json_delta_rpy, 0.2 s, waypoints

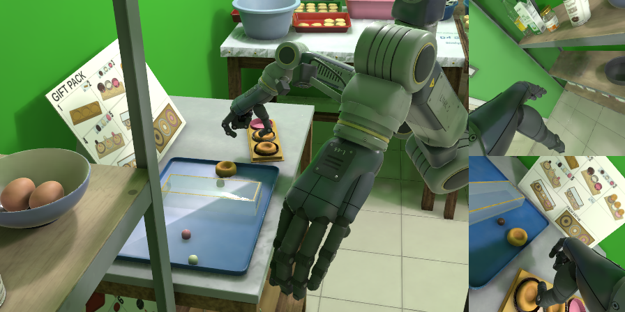R 326 -501 52, -1 0 -100, 89 -46 -1, 34, tips 15 12 110, 15 81 111, 6 43 74, -10 39 65, -22 39 59. L 593 208 302, 0 0 -100, -94 -34 0, 96, tips 15 12 123, 21 -106 124, 4 -106 125, -13 -107 122, -28 -104 102. Base. Camera 881 632 726, -36 -79 -50, -90 43 -4

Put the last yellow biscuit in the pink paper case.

{"right": {"position": {"x": 42.5, "y": 28.1, "z": 0.2}, "rotation": {"roll": -0.1, "pitch": -0.6, "yaw": -5.5}, "thumb": {"thumb_x": -0.1, "thumb_y": 0.6, "thumb_z": 0.0}, "index": {"index_x": 0.0, "index_y": -0.2, "index_z": 0.0}, "ring": {"ring_x": 0.0, "ring_y": 0.1, "ring_z": 0.4}, "little": {"little_x": 0.7, "little_y": 0.1, "little_z": 0.2}}, "left": {"position": {"x": -0.2, "y": -0.3, "z": 0.2}}, "base": {"forward": 0.1, "left": 0.0, "turn_left": 0.0}}
